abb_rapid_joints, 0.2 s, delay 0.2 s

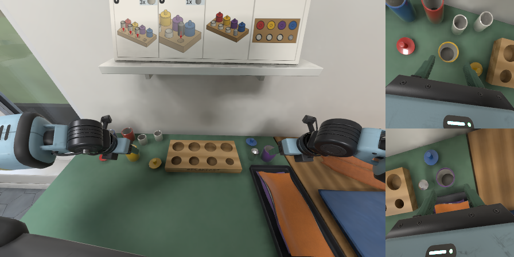R joints 126 60 -110 115 67 -60 56, 550 -290 100, 46 5 -89, 11 -99 0, 66. L joints 126 70 -113 128 -122 68 -107, 480 325 87, 46 5 -89, 11 -99 0, 69. Torso joints 414. Base. Head 8 42. Camera 193 12 507, 74 10 -67, 14 -99 0
T_ROB_R: MoveAbsJ [126.3,59.7,-110.3,114.6,66.6,-60.4,56.4], vmax, fine, tool0;
T_ROB_R: g_MoveTo 66.4;
T_ROB_L: MoveAbsJ [126.2,69.7,-112.7,128.5,-122.5,67.5,-107.0], vmax, fine, tool0;
T_ROB_L: g_MoveTo 68.9;
Set_torso [413.7];
Set_base [0.0,0.0,0.0];
Set_head [8.0,42.0];

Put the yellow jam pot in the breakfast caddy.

T_ROB_L: MoveAbsJ [124.2,68.4,-113.0,124.2,-123.3,64.8,-108.1], vmax, fine, tool0;
Set_base [-0.1,-0.1,0.0];
Set_head [8.1,42.0];
